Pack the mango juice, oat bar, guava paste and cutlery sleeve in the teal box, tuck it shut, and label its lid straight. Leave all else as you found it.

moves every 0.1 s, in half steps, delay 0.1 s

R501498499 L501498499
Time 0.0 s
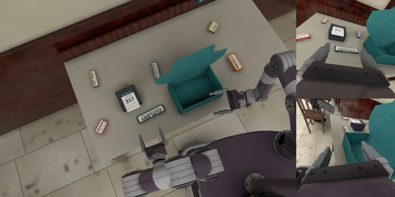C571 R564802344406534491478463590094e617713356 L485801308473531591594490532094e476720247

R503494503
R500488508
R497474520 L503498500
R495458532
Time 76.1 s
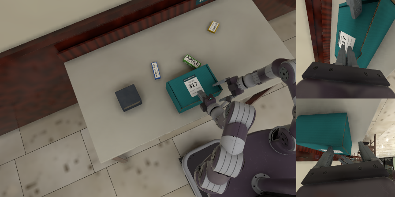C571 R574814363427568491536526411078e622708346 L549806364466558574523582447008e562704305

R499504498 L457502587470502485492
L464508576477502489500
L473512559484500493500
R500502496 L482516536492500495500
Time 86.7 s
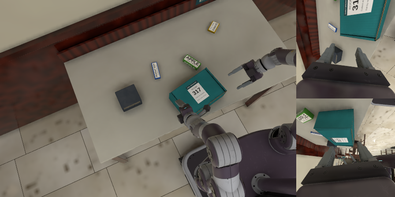C571 R592789371430568477552526418070e634695341 L519790334474577559531564430070e544683270

R514484508 L468488478
R508492505 L484494489
R503498501
hold
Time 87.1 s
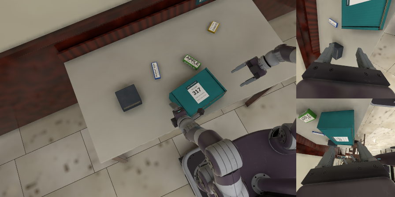C571 R594787373430568477552526419070e635694341 L515788331474577559532564430070e543683267

hold
hold
hold
hold
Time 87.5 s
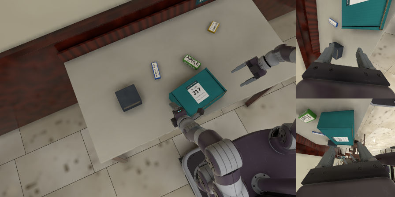C571 R594787373430568477552526419070e635694341 L515788331474577558532564430070e543683267

hold
hold
hold
hold
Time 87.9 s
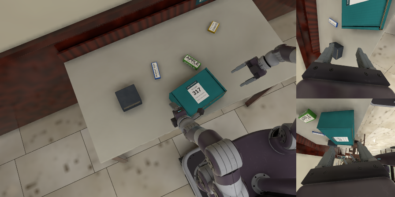C571 R594787373430568477552526419070e635695341 L515788331474577558532564430070e543683267

hold
hold
hold
hold
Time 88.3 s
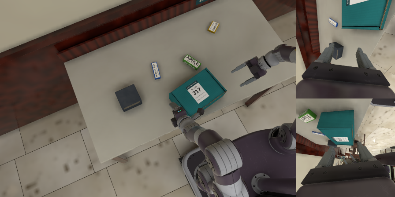C571 R594787373430568477552526419070e635695341 L515788331474577558532564430070e543683267

done
